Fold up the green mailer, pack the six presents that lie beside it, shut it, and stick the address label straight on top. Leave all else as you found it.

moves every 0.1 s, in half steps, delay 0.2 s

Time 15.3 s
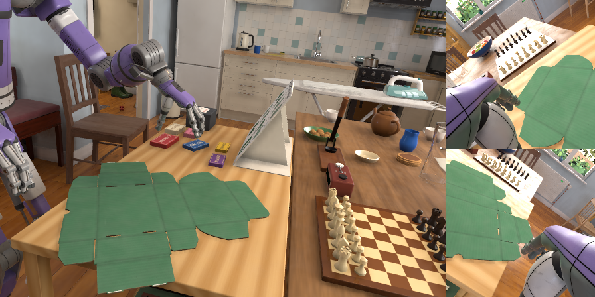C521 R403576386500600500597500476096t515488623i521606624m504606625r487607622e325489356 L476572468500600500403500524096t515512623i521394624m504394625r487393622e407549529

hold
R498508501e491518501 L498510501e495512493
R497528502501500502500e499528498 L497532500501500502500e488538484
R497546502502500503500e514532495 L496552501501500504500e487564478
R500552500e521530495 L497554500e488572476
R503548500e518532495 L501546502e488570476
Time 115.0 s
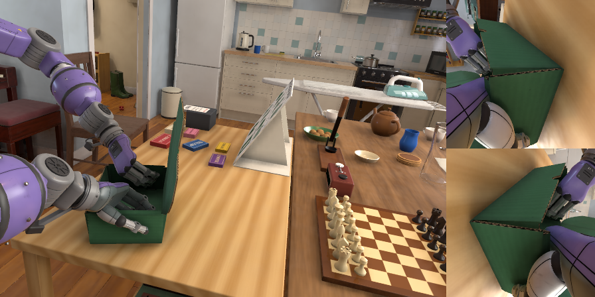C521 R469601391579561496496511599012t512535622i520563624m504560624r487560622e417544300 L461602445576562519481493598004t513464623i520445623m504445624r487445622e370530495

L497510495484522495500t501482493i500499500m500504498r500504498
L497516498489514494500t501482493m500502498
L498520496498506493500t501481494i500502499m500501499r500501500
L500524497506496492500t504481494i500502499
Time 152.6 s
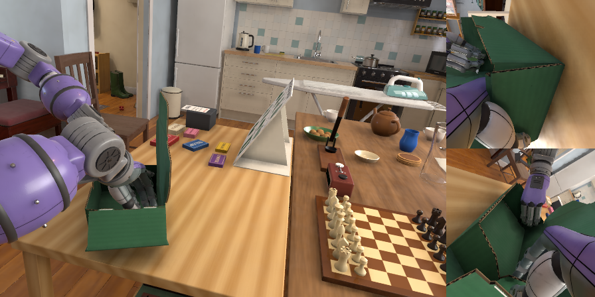C521 R467589388539592509482498598008t515532623i520553625m503557625r487559622e410557305 L458602443575561526470496595005t515463623i521443624m504443625r487445621e362540495

R435498476508526509500t500503501i500501500m501501501r500500499
R457516486507518508500t501504501m501497501r500498500
R485532496t501504500i500499500m500499500r500498500 Li500503499m500503499
R502536501502502501500t500503500i500496500m500496500r500496500
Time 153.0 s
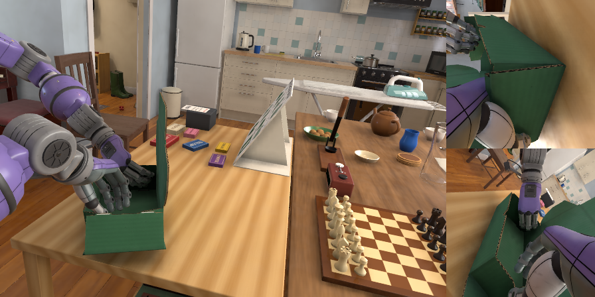C521 R453588382534594508501492600021t514529624i521565625m504566625r487565621e400558295 L458602444575561526471496595005t514463623i521443624m504444625r487445621e361540495

R502530501t501505499i500498500m500498500
R500516500t500501500i500499500r500498500
Rt500502500i500499500m500499500
Rt500507498i500495499m500497499
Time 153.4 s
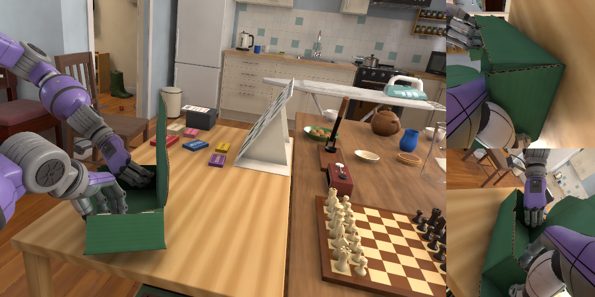C521 R453594382533594508503491600013t515534624i521562625m504562625r487561621e396560295 L458602444575561526470496595005t514463623i521443624m504444625r487445621e361540495

Rt500502500i500496500m500496500r500497500
Rt500503500i500496500m500495500r500495500
Rt500501501i500497500m500496500r500495500
Rt500503500i500496500m500495500r500495500
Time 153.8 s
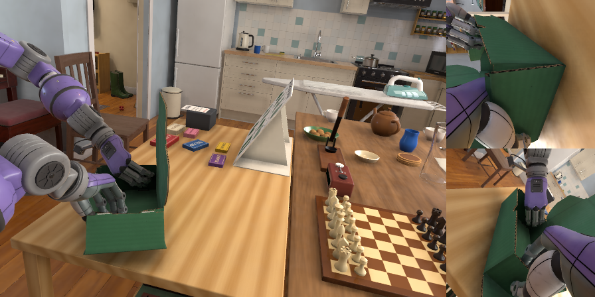C521 R453595382533594508503491600006t515537624i521558625m504559625r487560622e396560295 L458602444575561526470496595005t514463623i521443624m504444625r487445621e361540495

Rt500503500i500496500m500495500r500495500
Rt500501500i500496500m500495500r500495500
Rm500499500r500496500
Rt501508497i500497499m500499499r500497500
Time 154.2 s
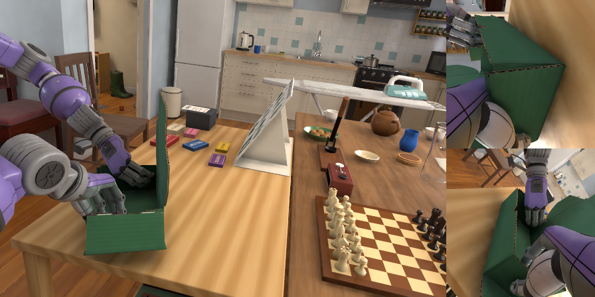C521 R453594382533594508503491600001t515538625i521554625m504553626r487554622e396560295 L458602444575561526470496595005t514463623i521443624m504444625r487445621e361540495

Rt501516494i500495497m500498498r501498499
Rt502519492i500493496m500496497r501497499
Rt501517494
Ri499492497m501495498
Rr501496498
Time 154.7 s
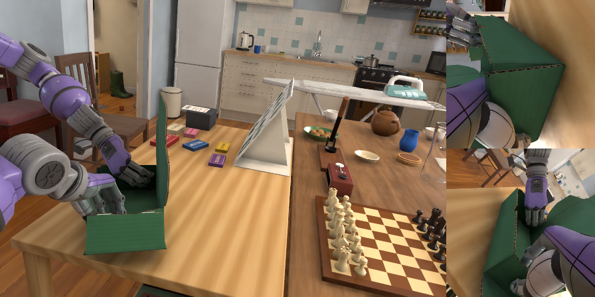C521 R453594382533594508502491600000t515540624i521553625m504553625r487552622e396560295 L458602444575561526470496595005t514464623i521443624m504444625r487445621e361540495

hold
Rt501517493m500496498
R500502503t502521491i499491496m500495497
R502514501497498500500t504531484i499485493m500492496r501495498
R502524501497492500500t504534482i499483492m501491495r501494497
R503522505493482505500i498482492m501490495 Lt503487496i500502500r501506497
R505516509488474508500i498482491
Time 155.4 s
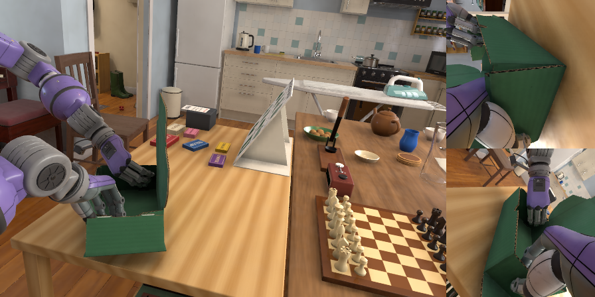C521 R453596382533594507501492600000t516540624i522553625m504552625r488551622e396560295 L458602444575561526470496595005t514464623i521444624m504444625r487445621e361540495

R506508512488476508500r500496498
R504510508492480507500m500491496 Lt504486495i500501499r501505498
R505512507492482507500
R505514507492484507500
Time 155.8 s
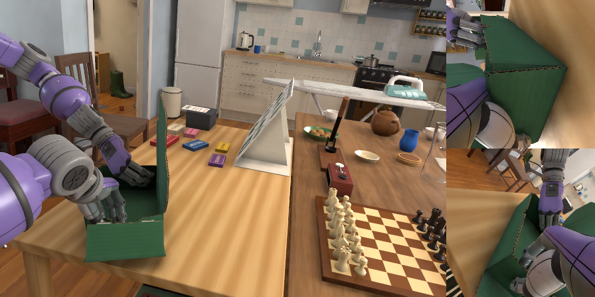C521 R453598384528596506485498599000t517540624i523552625m505551625r488550621e402559299 L458602444575561526470496595005t514464624i521444624m504444625r487445621e361540495

R505514504496490505500 Lr501506497
R506514499498496503500
hold
hold
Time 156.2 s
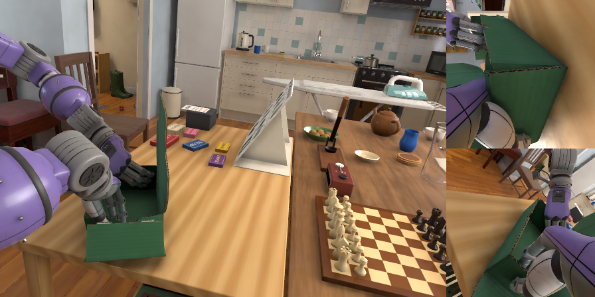C521 R453598385524597506475500597000t517540624i523552625m505551625r487550621e406558302 L458602444575561526470495595005t514464623i521444624m504444625r487445621e362540495

Lt504487496i500501500m501502499r501505498
Lt504490497i500499500m501501499
L501502498t504492498i500498501
Lt504493498m500501500r501504498
Lt503493498i500501500m499500500
Lt503494498r500503499
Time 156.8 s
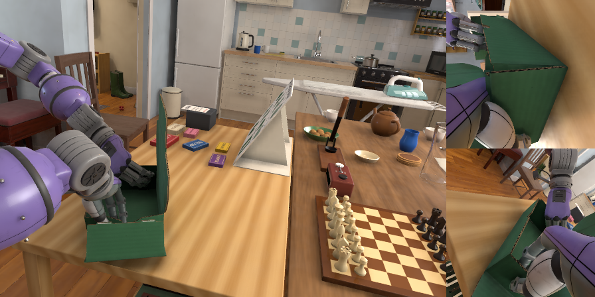C521 R453598385524597506474500597000t517540624i523552625m505551625r487550621e407558302 L458602444574561527470495595007t514465624i521442624m505443624r488445621e362540495

Li500501499
R501512498 Lr500502499
Lt503494499r501503499
hold
